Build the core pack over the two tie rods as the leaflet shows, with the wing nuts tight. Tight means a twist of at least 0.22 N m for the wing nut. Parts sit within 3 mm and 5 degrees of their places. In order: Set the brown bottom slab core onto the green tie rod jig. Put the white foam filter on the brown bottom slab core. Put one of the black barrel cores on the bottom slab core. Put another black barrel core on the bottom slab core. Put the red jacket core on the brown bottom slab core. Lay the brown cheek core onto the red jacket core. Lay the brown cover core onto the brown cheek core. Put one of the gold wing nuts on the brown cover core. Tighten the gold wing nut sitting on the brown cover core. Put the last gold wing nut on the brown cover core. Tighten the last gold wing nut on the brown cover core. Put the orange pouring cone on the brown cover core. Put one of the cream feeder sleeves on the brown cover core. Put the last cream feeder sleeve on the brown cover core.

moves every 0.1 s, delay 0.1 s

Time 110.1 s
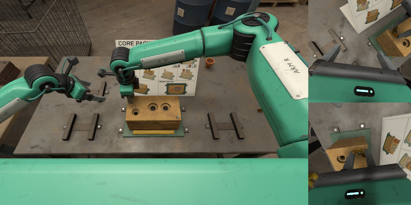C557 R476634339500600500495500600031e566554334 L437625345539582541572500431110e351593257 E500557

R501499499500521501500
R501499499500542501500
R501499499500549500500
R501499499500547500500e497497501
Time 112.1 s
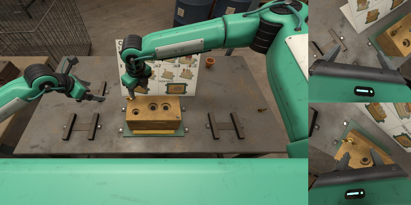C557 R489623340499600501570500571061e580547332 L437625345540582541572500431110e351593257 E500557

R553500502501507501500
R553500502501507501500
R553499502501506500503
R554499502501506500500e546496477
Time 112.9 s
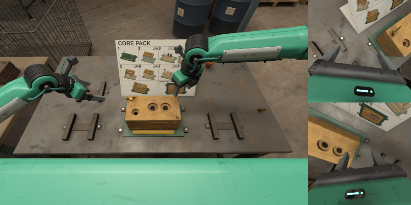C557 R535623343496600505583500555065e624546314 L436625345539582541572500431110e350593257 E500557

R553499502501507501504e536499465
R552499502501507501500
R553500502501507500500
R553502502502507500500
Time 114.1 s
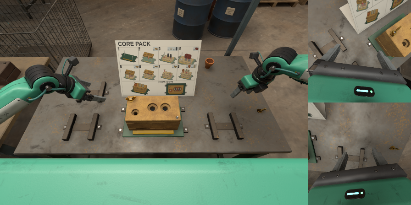C557 R605634345497599512596500527072e659553265 L436626345539582541572500431110e350594257 E500557

R546525496502507500500
R546525497502507500500
R546524497502506500503
R545524497501506500500
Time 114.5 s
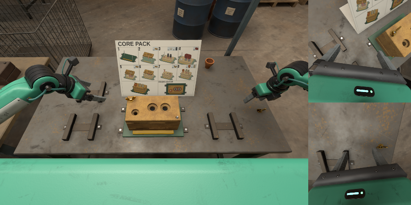C557 R623644343498599515598500518072e662556256 L436626345539582541572500431110e350594257 E500557

R543523496501506500500
R533517497502505500500
R524512497501504499500
R512505498
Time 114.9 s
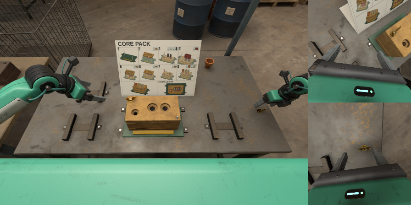C557 R644655342499599517600500508075e662557252 L436626345539582541572500431110e350594257 E500557

hold
R499499499501500500500
R499499499
hold
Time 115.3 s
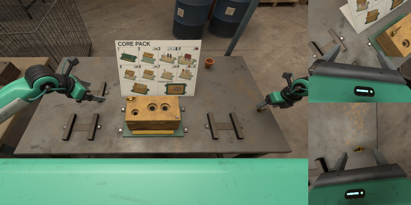C557 R647657342499598518600499506075e662558251 L436626345539582541572500431110e350594257 E500557

hold
hold
R498499500
hold
R498498499
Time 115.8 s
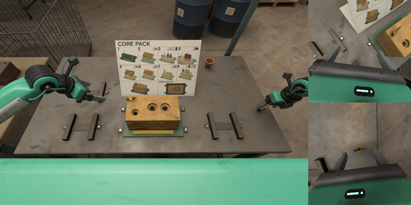C557 R647657342499598518600499506075e662558251 L436626345539582541572500431110e350594257 E500557

hold
hold
hold
R500510500500501500496
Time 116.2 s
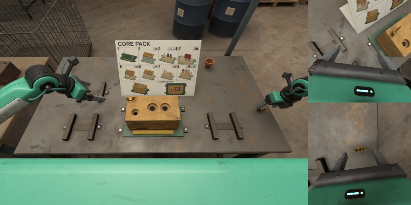C557 R646657342499598518600499506075e662558251 L436626345539582541572500431110e350594257 E500557

R500520500500501500489
R499521500e498501514
R499516499
R500507500
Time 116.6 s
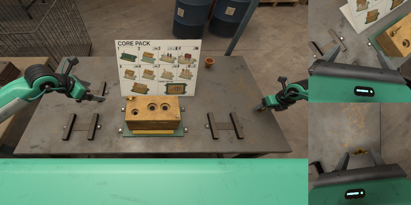C557 R646664342500598518600499506064e661558255 L436625345539582541572500431110e350593257 E500557

R500502498
hold
R499498499500500500474
hold
hold
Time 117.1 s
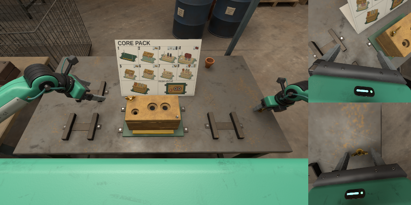C557 R647665342500598518600499505064e661558257 L436625345539582541572500431110e350593257 E500557

hold
hold
hold
hold
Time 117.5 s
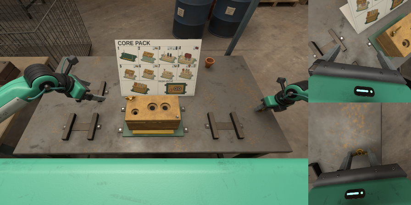C557 R647665342500598517600500506045e661558257 L436625345539582541572500431110e350593257 E500557

hold
hold
R500499499500500500490
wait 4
R496488498
R490477497
R475476492500498500500
R460480488500496500500
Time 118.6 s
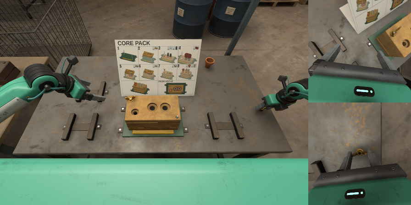C557 R645660342500598518600499506045e662557254 L436625345539582541572500431110e350593257 E500557

R452483487500495500500
R450485486500495500500
R450485486500495500500
R450485485500495500500
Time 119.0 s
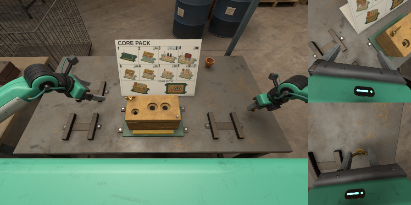C557 R625653337499598518599499512045e662556252 L436625345539582541572500431110e350593257 E500557

R450485485499495500500e498497514
R450484486499495501500e496496519
R450484486500495501500e495496521
R450485486500496500500
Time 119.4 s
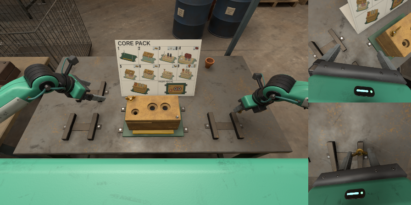C557 R603646331497598517598499520045e661556257 L436625345539582541572500431110e350594257 E500557

R451485486500496500500
R451485486500495500500
R450485485500495500500
R450485485500495501500e481497541
